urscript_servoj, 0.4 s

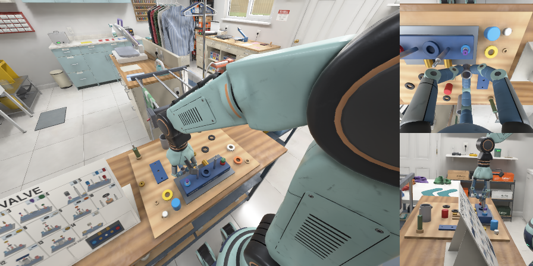R joints -12 -5 125 -3 51 -46, 318 67 156, 0 0 -100, 50 86 0, 15, tips 0 -15 146, 14 8 146, -14 8 146. Torso joints 243. Base. Camera 42 165 634, 60 -39 -69, -55 -84 0
servoj([-0.2110, -0.0859, 2.1817, -0.0491, 0.8836, -0.8041])
rq_move(227)
set_thumb([0.000, -0.015, 0.146])
set_index([0.014, 0.008, 0.146])
set_middle([-0.014, 0.008, 0.146])
set_torso([0.243])
set_base([0.000, 0.000, 0.0000])

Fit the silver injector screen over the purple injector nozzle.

servoj([-0.2155, -0.0935, 2.2820, -0.0526, 0.8008, -0.7946])
rq_move(254)
set_thumb([0.000, -0.002, 0.139])
set_index([-0.002, -0.002, 0.136])
set_middle([0.004, -0.001, 0.135])
